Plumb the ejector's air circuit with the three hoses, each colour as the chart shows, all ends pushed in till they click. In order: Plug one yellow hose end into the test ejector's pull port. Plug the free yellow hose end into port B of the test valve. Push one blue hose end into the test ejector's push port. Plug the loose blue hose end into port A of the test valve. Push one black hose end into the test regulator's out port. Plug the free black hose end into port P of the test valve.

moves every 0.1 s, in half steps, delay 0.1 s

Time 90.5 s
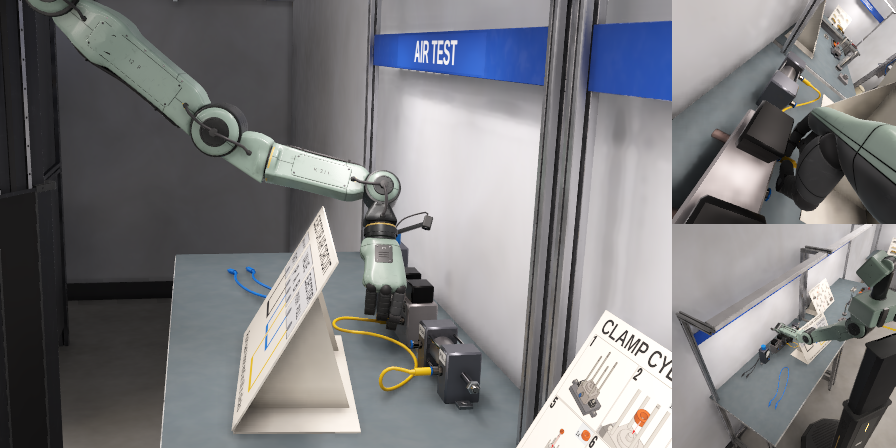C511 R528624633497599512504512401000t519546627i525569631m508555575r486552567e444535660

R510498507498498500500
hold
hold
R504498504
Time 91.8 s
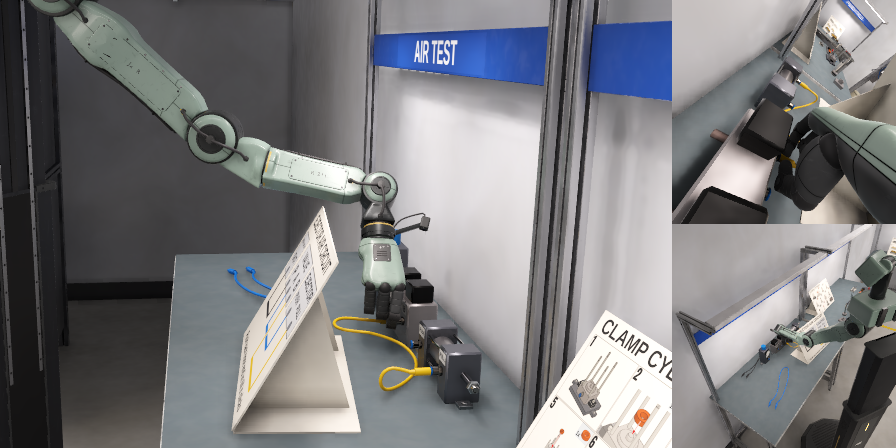C511 R528624633497600509505509401000t521546628i525569631m508555575r486552567e441538661

R494490500t500499500i501500500
R486480499t501500500i501500500
R480468497i501500499
R480462495t501499500i500501500m500500501r500500501
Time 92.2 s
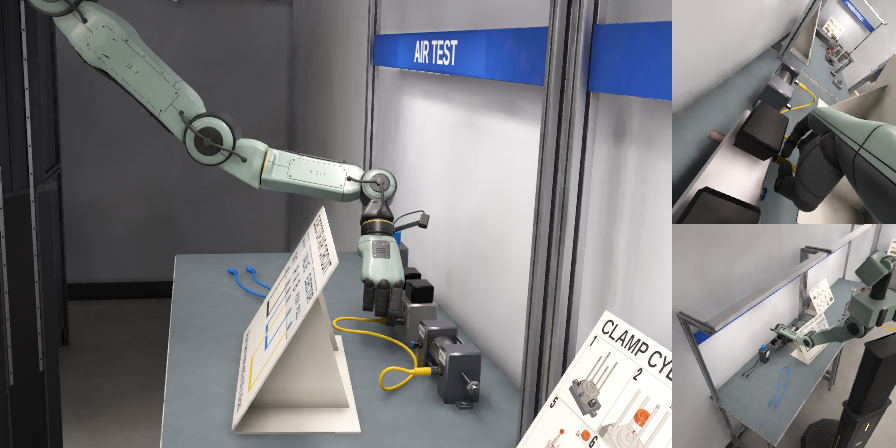C511 R527622632497600509505509401000t520544628i525570632m508555575r486552567e439540661

R482466495t501495501i499504500m500499506r500498505
R486476495t501491501i498507500m500497509r501496508
R494488498i498507499m500498509r501497508
Rt501495500m500500507r500499506
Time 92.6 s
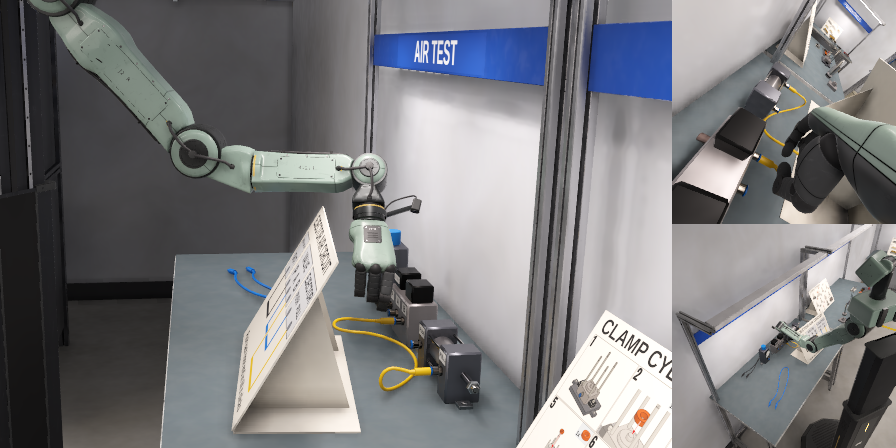C511 R523614632497600509505509401004t521540629i525574631m508553581r486550572e433546661

Rm500500505r500500505
hold
Rt500499500m500500502
hold
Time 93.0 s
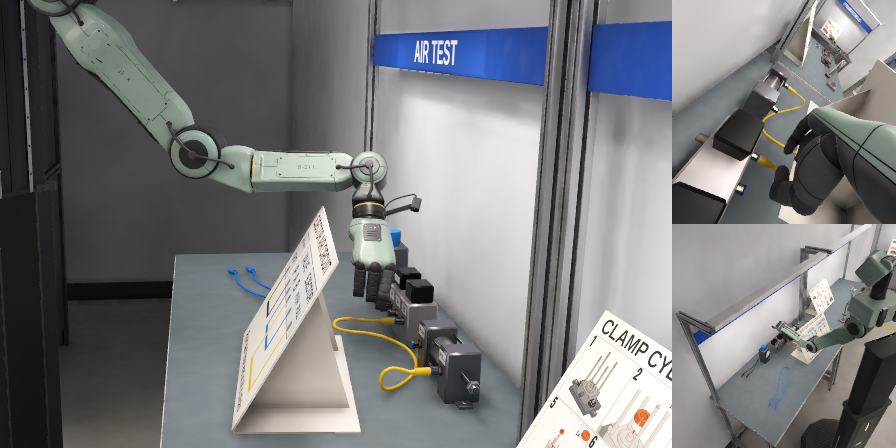C511 R523614632497600509505509401011t522535629i523578630m508552589r487549579e433546661

hold
R487498517500494500500
R471496538500486502500
R457496559500480502500
R448494572500476500500
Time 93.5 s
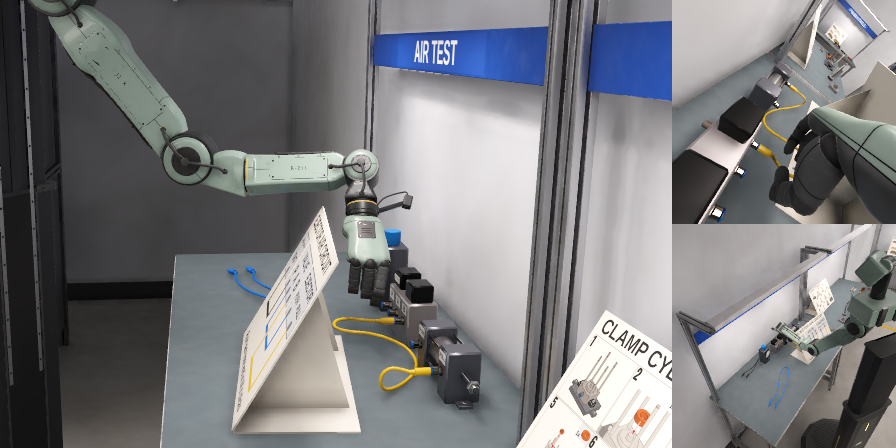C511 R519613637496600508512509401012t522535629i523578630m508552589r487549579e428549663

R442494582500474502500
R441494586500472502500
R441496586500470502500
R439496586500470502500
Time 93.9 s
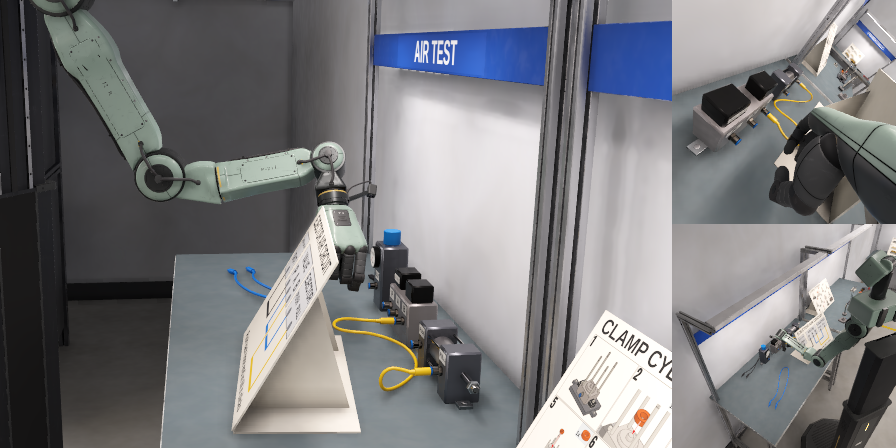C511 R506611655494600506532508406012t522535629i523578630m508552589r487549579e413559669

R439494586502470502500
R439494586502472502500
R439494586500472502500
R441494586500470504500
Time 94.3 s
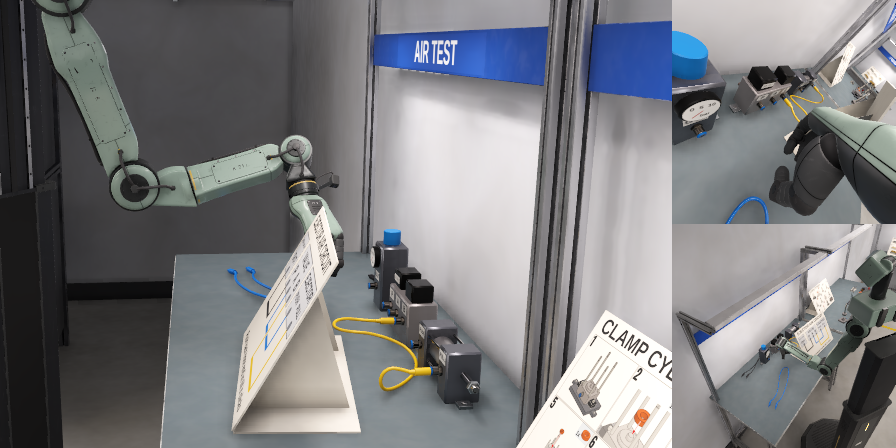C511 R493610674493600504552508415012t522535629i523578630m508552589r487549579e398565672

R446496580502472504500
R450496572502476502500
R460496557502480502500
R471498538502486502500
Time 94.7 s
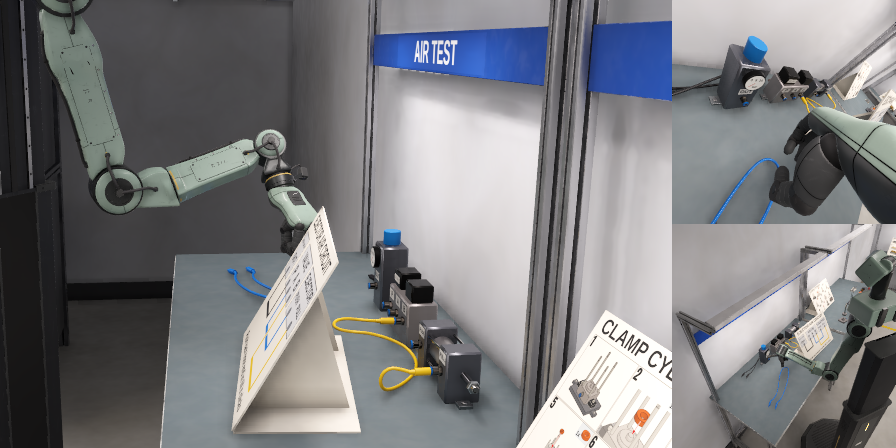C511 R481609690491600502568508427012t522535629i523578630m508552589r487549579e387568673

R487500519
R497500508
hold
hold
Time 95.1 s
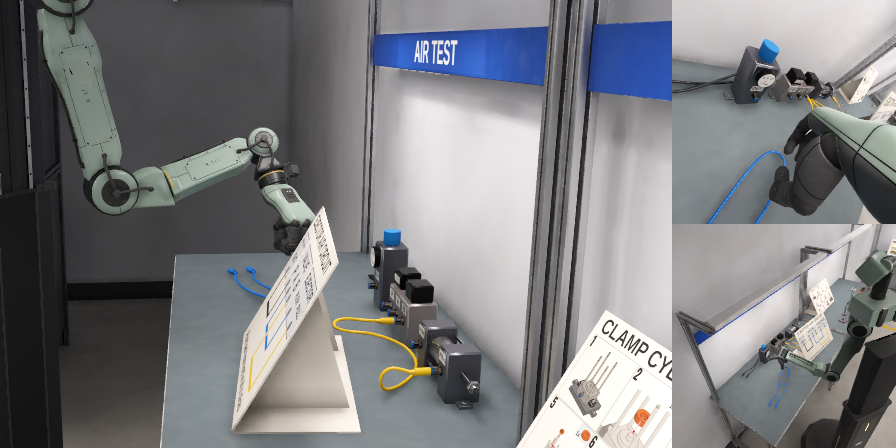C511 R479608694490599502571509430012t522535629i523578630m508552589r487549579e385568674

B501500500
B509500500
R500500498 B522500500
B532500500
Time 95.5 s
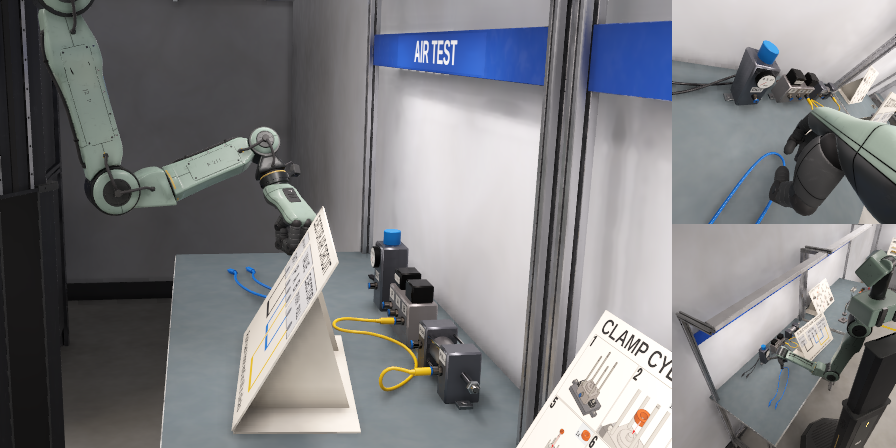C511 R480608694490600502571508430012t522535629i523578630m508552589r487549579e386568673

B533500500
B525500500
B512500500
hold
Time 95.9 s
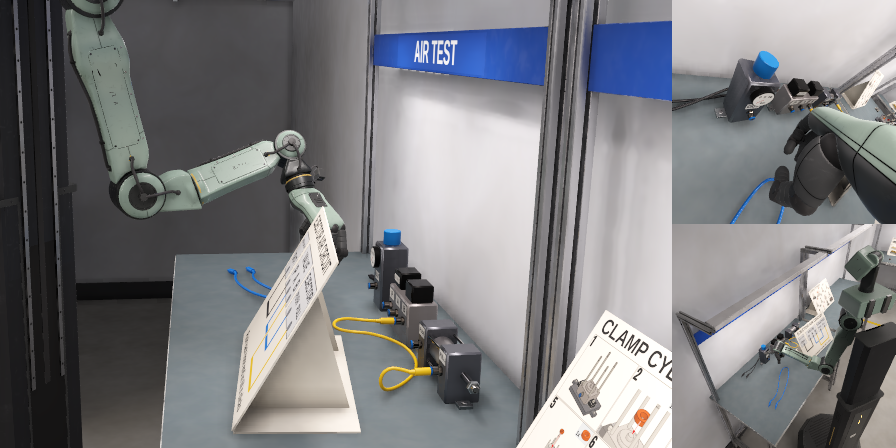C511 R494609688489599503571510430012t522535629i523578630m508552589r487549579e398568668

R488494505498498498500
hold
R506502498500500500500
hold
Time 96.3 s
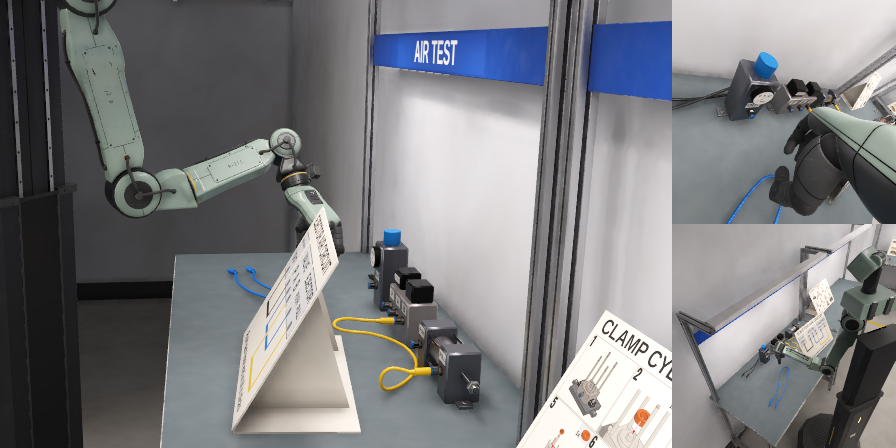C511 R492608689490600502571508430012t522535629i523578630m508552589r487549579e399568668

hold
hold
R496498500
hold
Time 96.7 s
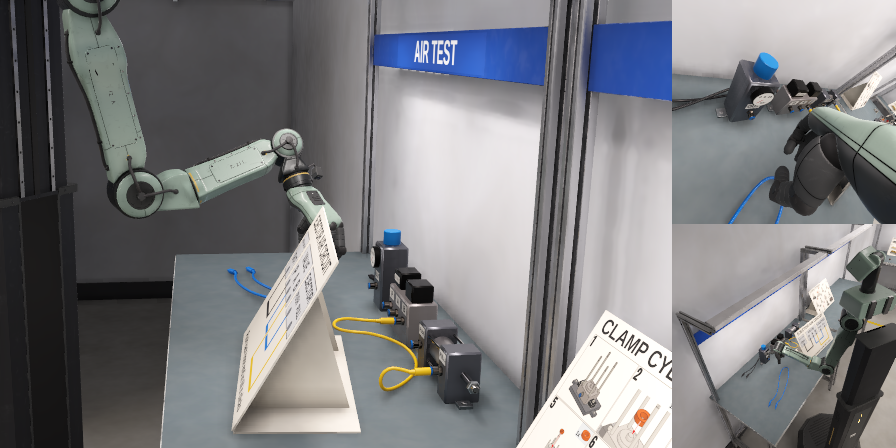C511 R492608689490599502571508430012t522535629i523578630m508552589r487549579e399568668

R500502502
R489502519500494500500
R473504538500486500500
R457506559500480500500
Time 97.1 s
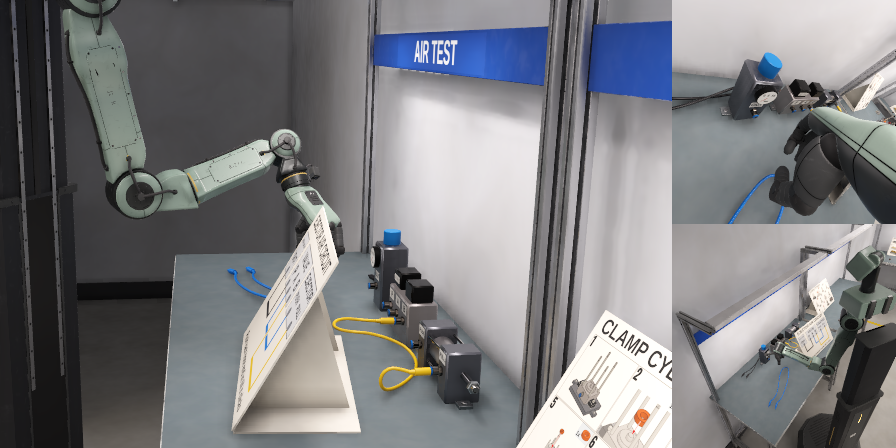C511 R491609692490599502574508433012t522535629i523578630m508552589r487549579e398568668

R448506572500476500500
R446508580500474500500
R441512586500472502500
R439512588500470502500
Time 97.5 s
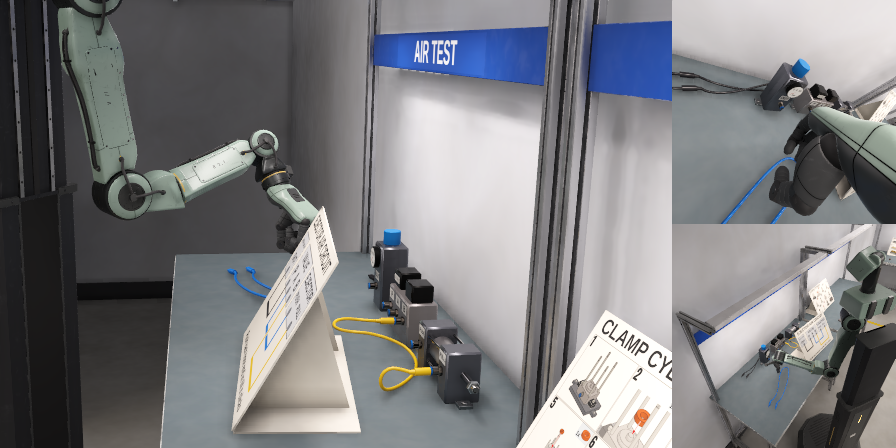C511 R479610708490600499585507447012t522535629i523578630m508552589r487549579e392569668

R439512588500470502500
R439514586502472502500
R439518586502472502500
R441522586502470502500
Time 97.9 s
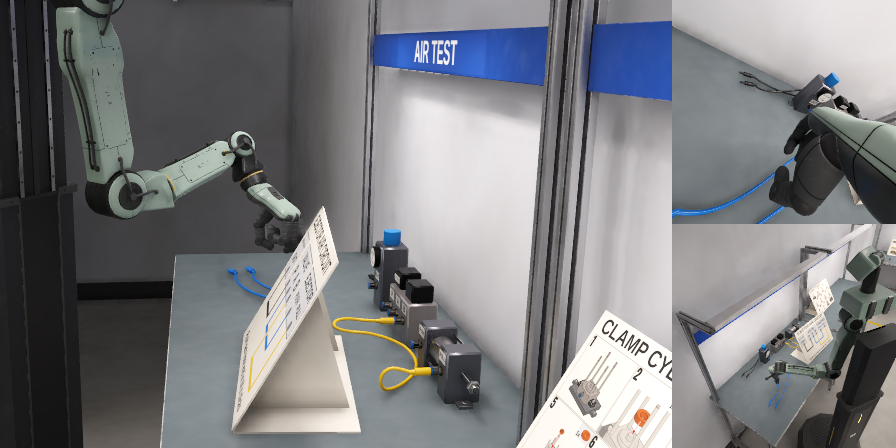C511 R466613727491599495594507467012t522535629i523578630m508552589r487549579e389570669

R444524584502470502500
R446530576500472502500
R453534569502476502500
R466532552502480502500
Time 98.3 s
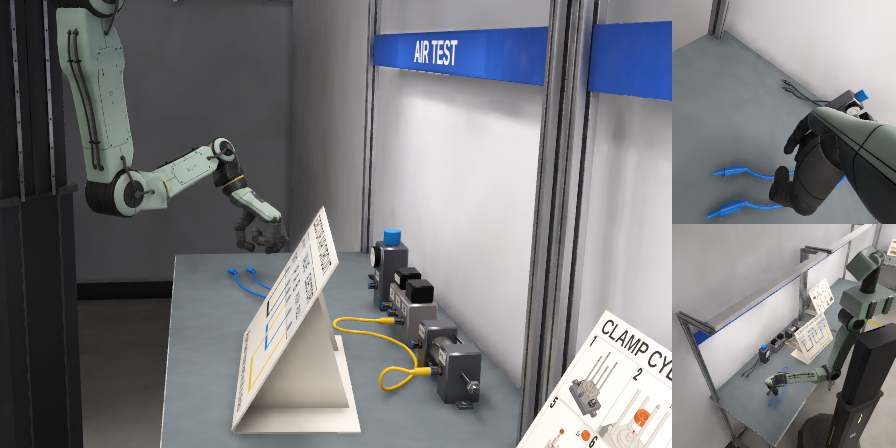C511 R454619744492599492599508489012t522535629i523578630m508552589r487549579e388569672

R477524534502486502500
R489512517
R496504506
R500500500
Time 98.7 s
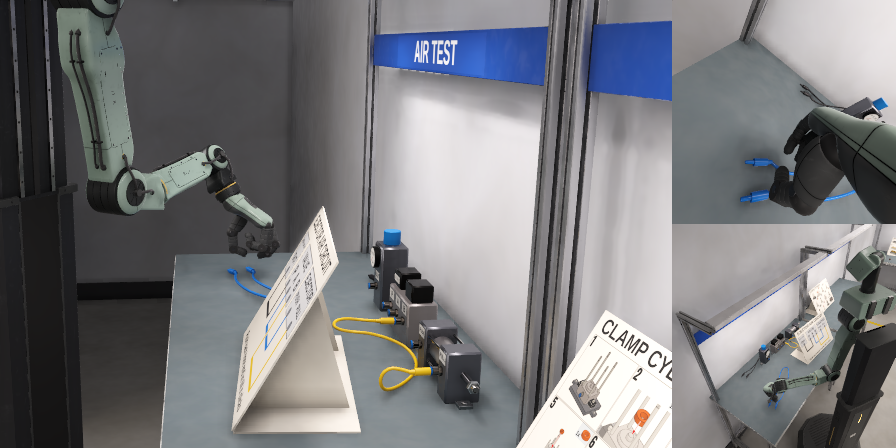C511 R449624751491599492600508497012t522535629i523578630m508552589r487549579e388569674

hold
hold
R499516512498492500500
R498532522496486500500
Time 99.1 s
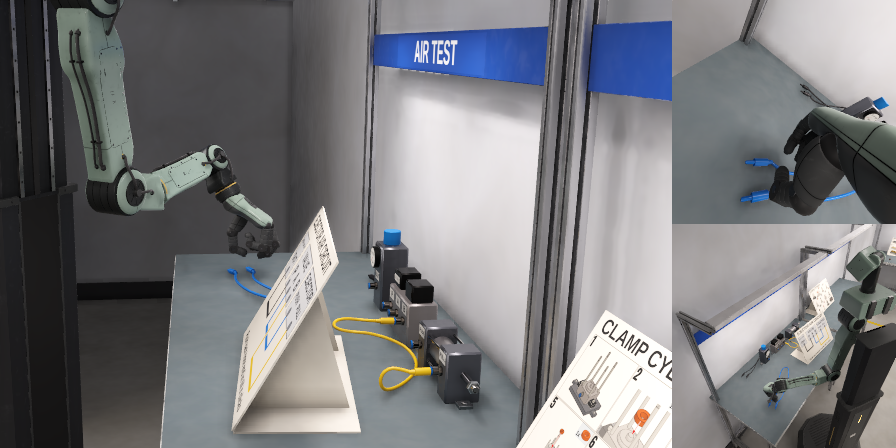C511 R449624751491599492600509498012t522535629i523578630m508552589r487549579e388569674

R498536520496488500500
R499536514498492500500
R498534506
R498526500500498500500
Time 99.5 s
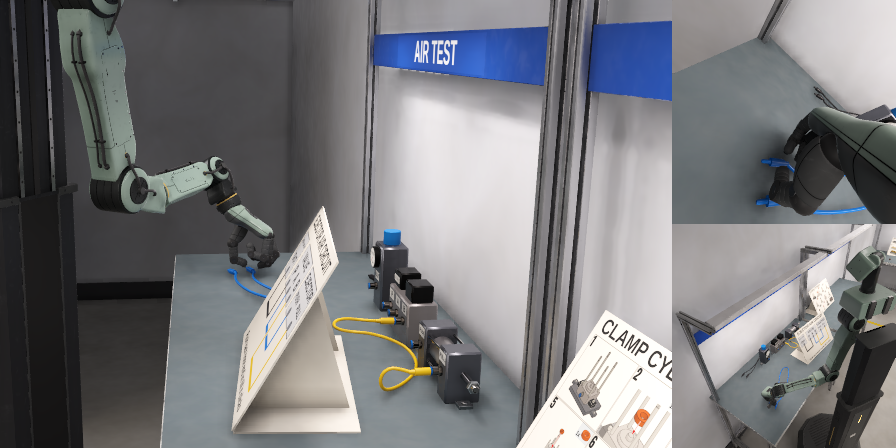C511 R449632755492599489599509505012t522535629i523578630m508552589r487549579e389568677

R500514498
R500504500
hold
hold
Rt500503500i500498501
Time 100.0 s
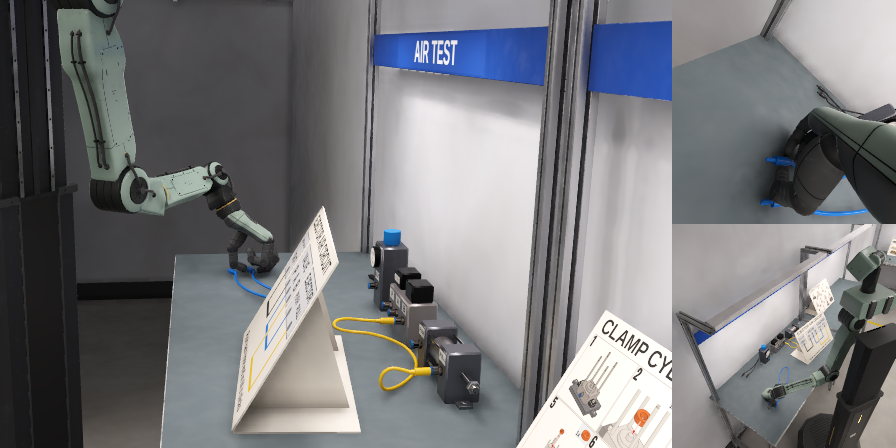C511 R449635755492599489599508506011t522535629i523578630m508552589r487549579e389568677

Rt500505500i500496501
hold
Ri501496500
Ri501496500
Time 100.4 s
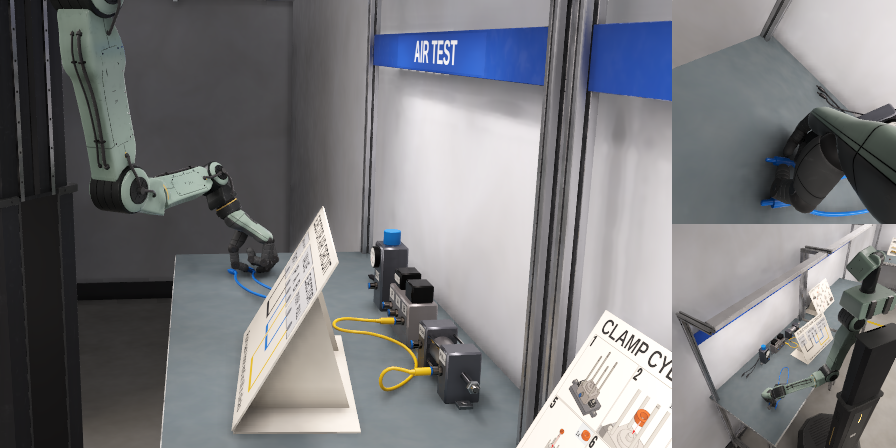C511 R449635755492599489599508506006t522539629i524575630m508552589r487549579e389568677

Rt500501500i501496501
Rt500501500i500496501
Rt500498500i499501501
Rt501507496i501494496m500500499r500500499
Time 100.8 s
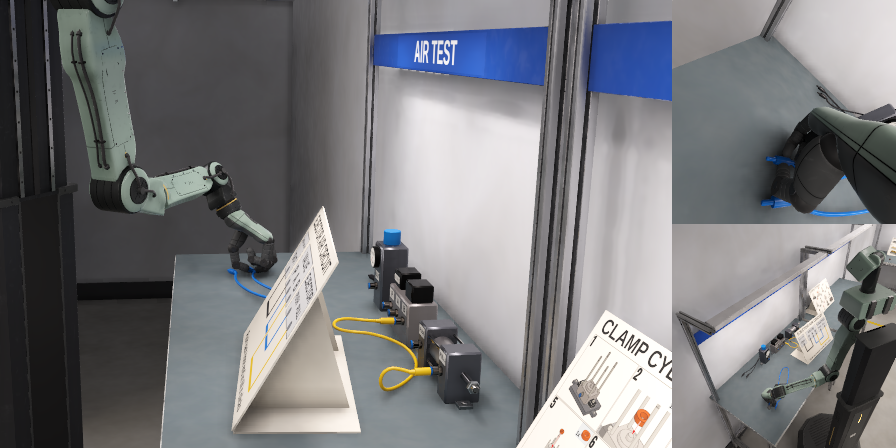C511 R449635755492599489599508506002t522540629i525570630m508552589r487549579e389568677

Rt502516492i503486492m500500496r500500496
Rt503522488i504480488
Rt502519490m500500496r500500496
R500496500t502520490i503480488m500500496r500500497
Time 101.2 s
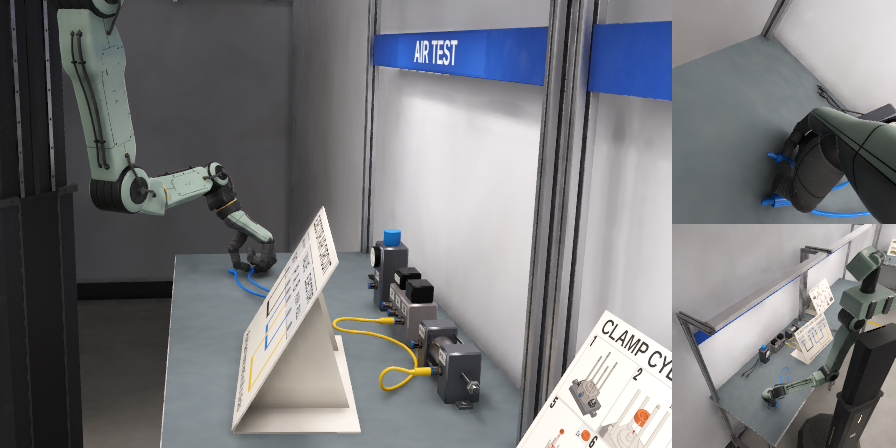C511 R449635755492599489599508506000t523543627i526569629m508553586r487549576e389568677

R500486498m500500496r500500497
R500468500m500500496r500500497
R500454500i504479486m500500496r500501497
R500452500
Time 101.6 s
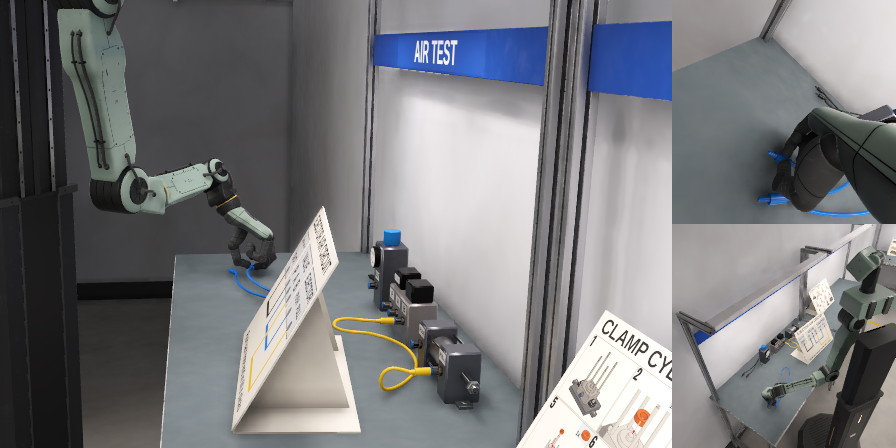C511 R449631755492599489599509506000t523544627i525569630m508553581r487549572e388568676

R500462500m500500497r500501497
R500474500
Rm500501498r500501498
hold
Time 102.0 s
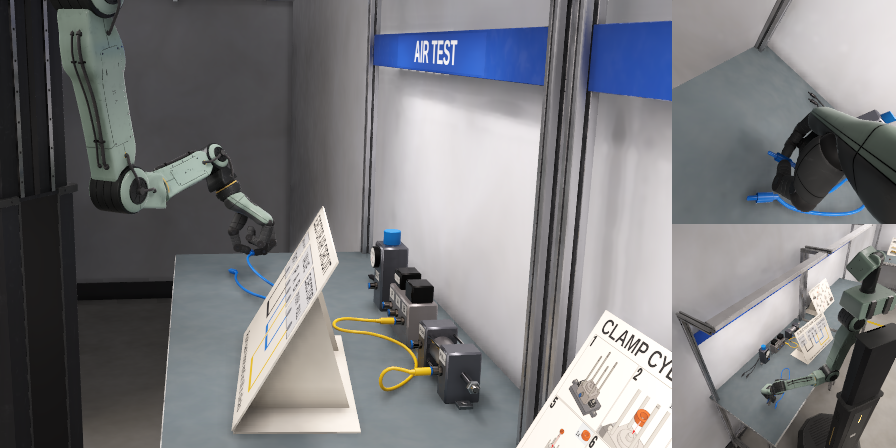C511 R449623755492599489599509506000t523544627i525569630m508553577r487550569e388568677

Rm500501499r499502499
hold
hold
R511490485500508500500
R524482468502516502500
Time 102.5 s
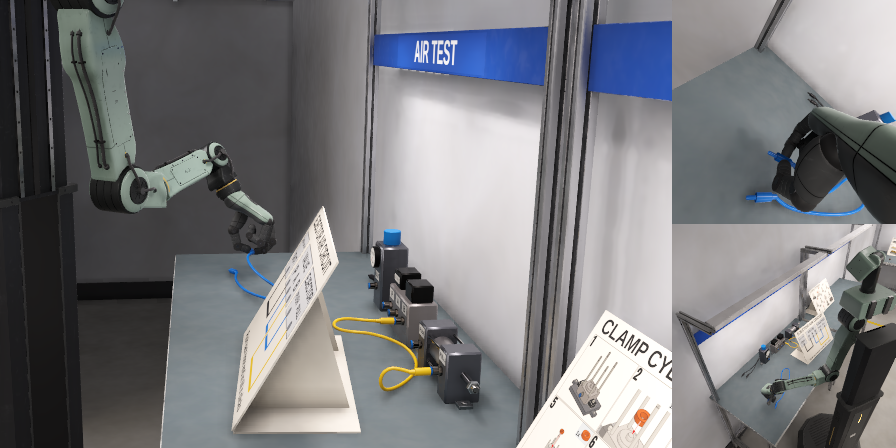C511 R449622754492599489599509505000t523544627i525569630m508554576r486552567e389568677

R538474451502524502500
R547470439502530502500
R551470432502534502500
R554472428502534502500
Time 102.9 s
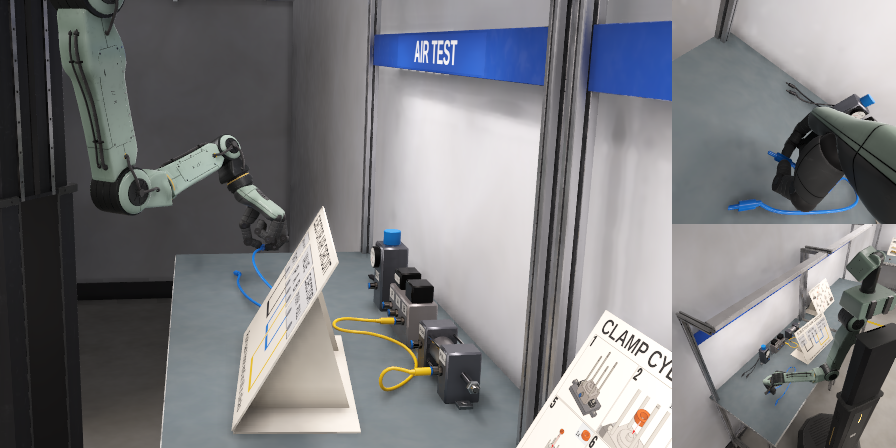C511 R458617743488599493598511486000t523544627i525569630m508554576r486552567e390569675

R556476426502534502500
R556480424502536502500
R556482424502536502500
R556486424502536502500
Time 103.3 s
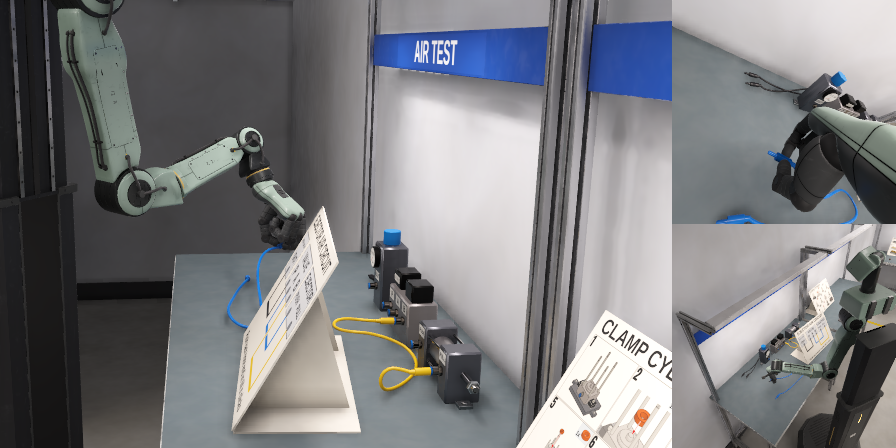C511 R470612727485599500591514460000t523544627i525569630m508554576r486552567e392569673

R556488422502536500500
R556490420502536500500
R556490420502536500500
R556492418502536500500
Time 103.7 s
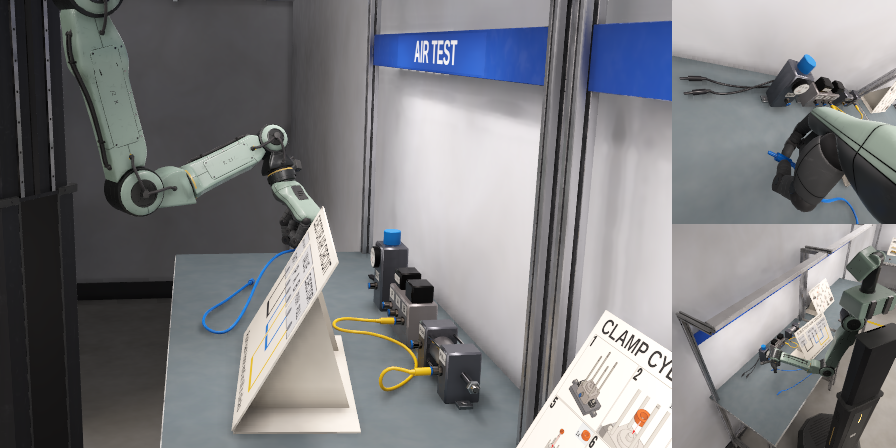C511 R482609710484598507576517438000t523544627i525569630m508554576r486552567e397568672

R556494416502536500500
R557494414502534500500t502518490i504479485
R555496412502534500500
R553498410502534500500
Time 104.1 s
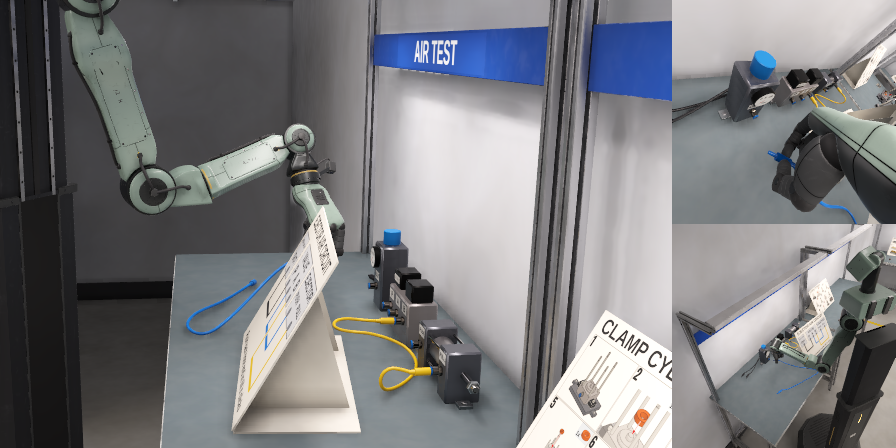C511 R495608691486598514557520420000t523544627i525568630m508554576r486552567e405567670

R551500410502532500500
R551500410502532500500
R547500407502530500500
R545502407502528500500
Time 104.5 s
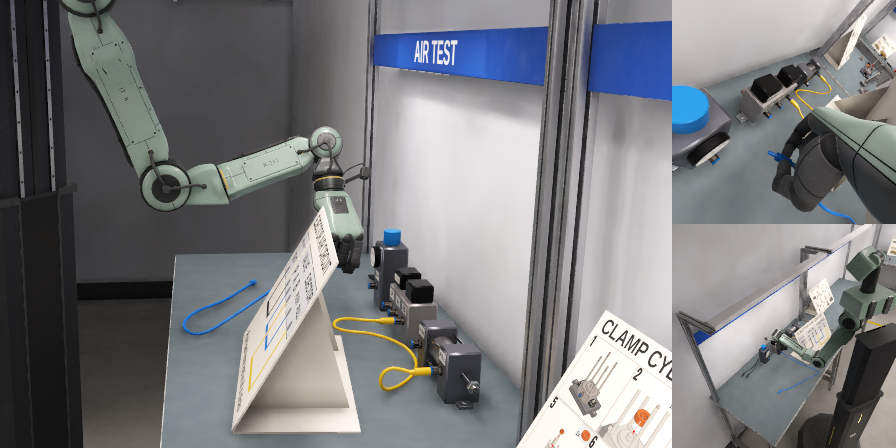C511 R506608671489597521535523409000t523544627i525568630m508554576r486552567e414564667

R541504405502526500500
R537504405502522500500
R533504402502520502500
R530506400502518502500
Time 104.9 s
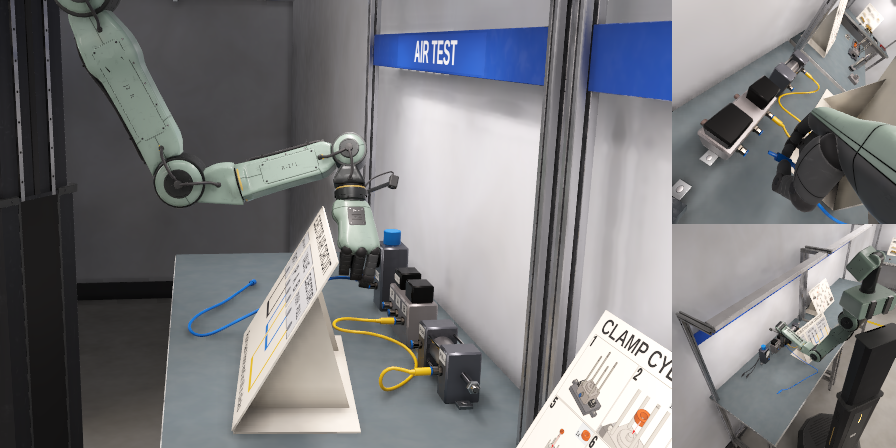C511 R515609650492596525517526405000t523544627i525568630m508554576r486552567e424561661

R524508399502514502500
R519510401502512502500
R516512399502510504500
R514514399502508504500
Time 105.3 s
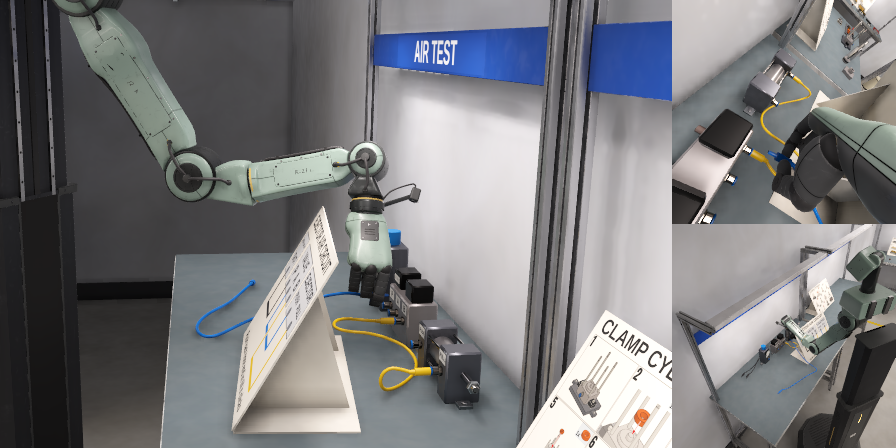C511 R520611628492595529506529405000t523544627i525568630m508554576r486552567e432556653

R518518401502506504500
R521522403502504504500
R520528419502504504500
R519534435502502502500
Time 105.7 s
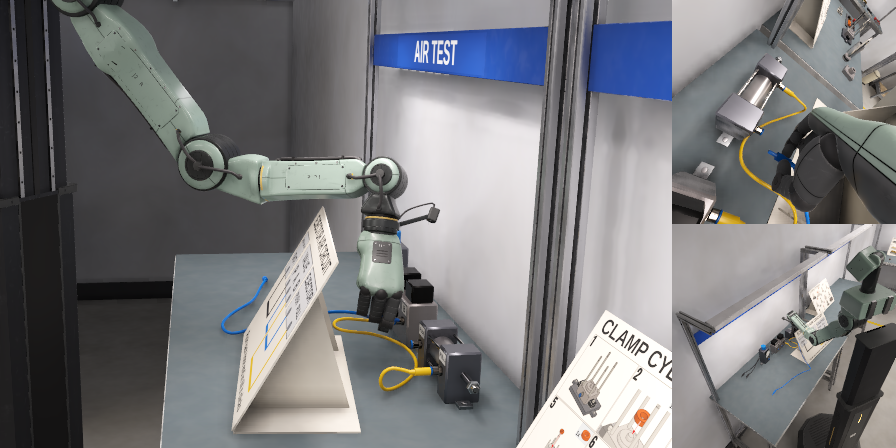C511 R524616606490594532500532405000t524544627i525568630m508554576r486552567e441548642

R511536463500502502500
R501536488
R498526504t501518491i505479484
R498510504
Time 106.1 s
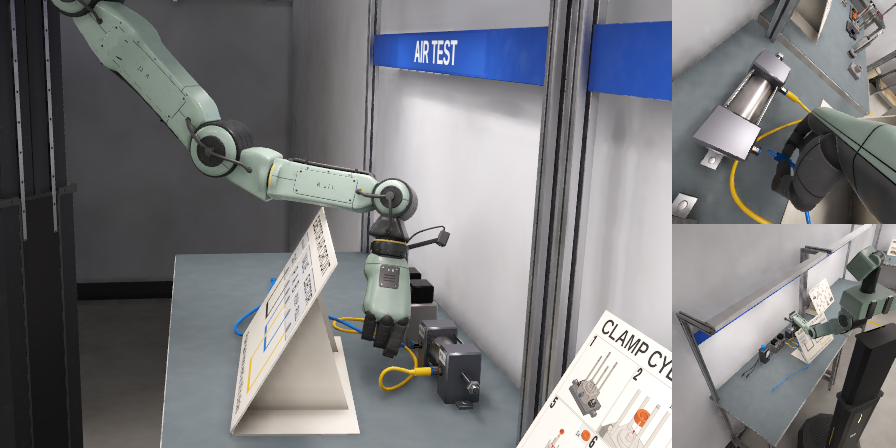C511 R525624599488594533498533406000t524544627i525568630m508554576r486552567e448541636

R500502502
hold
hold
hold
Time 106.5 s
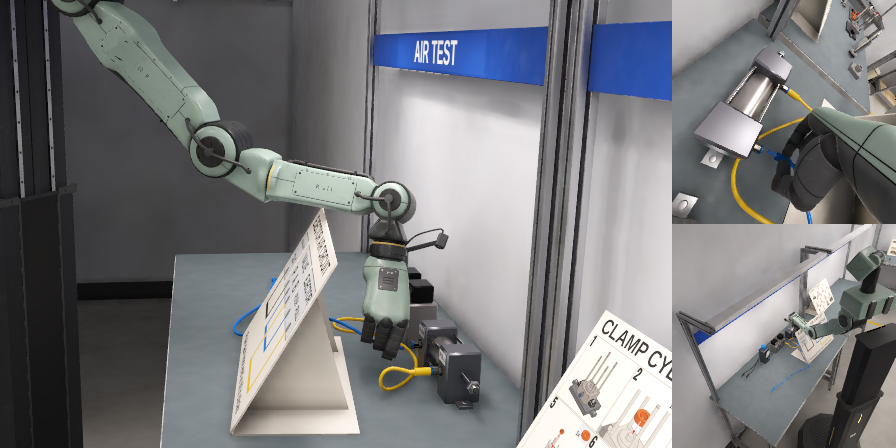C511 R525624600489594532498532405000t524544627i525568630m508554576r486552567e448541636

hold
hold
hold
hold
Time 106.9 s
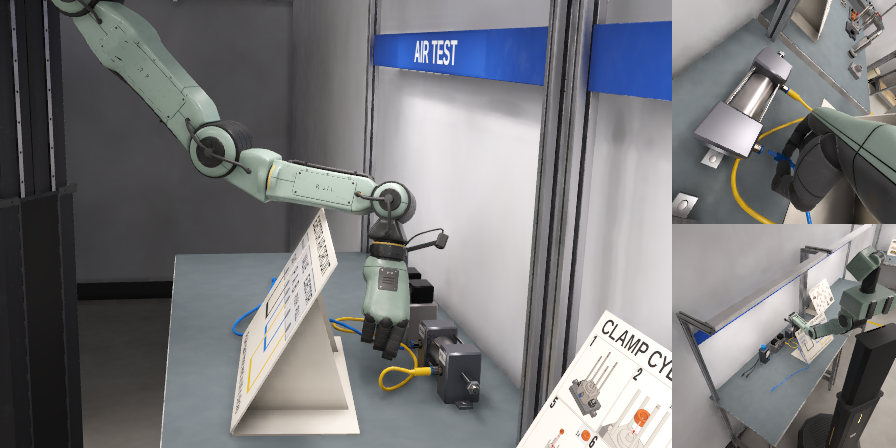C511 R525624600489594532498532405000t524544627i525568630m508554576r486552567e448541636

hold
hold
hold
hold
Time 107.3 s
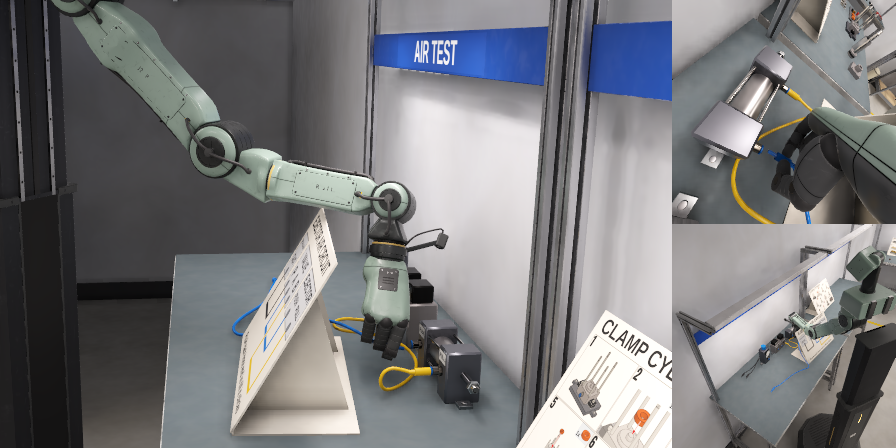C511 R525624600489594532498532405000t524544627i525568630m508554576r486552567e448541636

hold
hold
R504498500504496498500
R508496503508492497500
